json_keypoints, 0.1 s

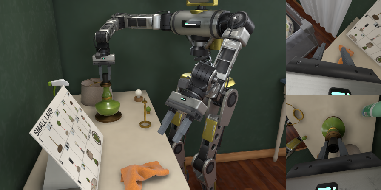R 440 -280 228, 0 0 -100, 84 -54 0, 29. L 593 365 225, 68 1 -73, 2 -100 0, 50. Base. Camera 1020 807 570, -57 -75 -34, -79 61 -2
{"right": {"points": [439.9, -280.0, 347.8, 419.0, -266.7, 227.8, 460.5, -293.1, 227.8]}, "left": {"points": [511.6, 364.1, 313.1, 593.8, 330.2, 225.2, 592.6, 400.6, 225.1]}, "base": [0.0, 0.0, 0.000]}

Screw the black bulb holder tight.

{"right": {"points": [440.8, -280.0, 347.8, 415.3, -263.8, 227.9, 466.0, -296.1, 227.8]}, "left": {"points": [511.7, 364.3, 312.9, 593.8, 330.4, 225.0, 592.6, 400.7, 224.9]}, "base": [-0.1, 0.0, 0.000]}
